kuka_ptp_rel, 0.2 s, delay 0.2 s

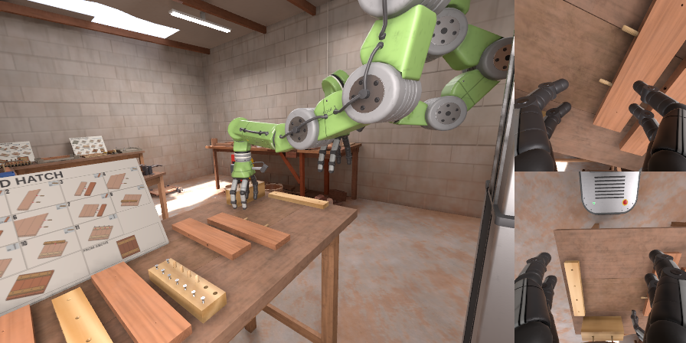R joints -28 -62 91 87 112 157 49, 308 -80 206, 0 0 -100, 0 100 0, 126, tips 18 -74 147, 18 74 147, -18 74 147, -18 -74 147. L joints -12 11 47 37 141 117 84, 573 94 80, 1 0 -100, -35 94 0, 85, tips 18 51 146, 18 -50 146, -18 -50 147, -18 51 147. Torso joints 797. Base. Camera -6 672 364, 65 -73 -21, -75 -65 -6

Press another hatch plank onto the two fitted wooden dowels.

L: PTP_REL {A1 1.36, A2 0.56, A3 0.49, A4 -1.09, A5 0.15, A6 0.11, A7 -6.94}
L: GRIP(85.9)
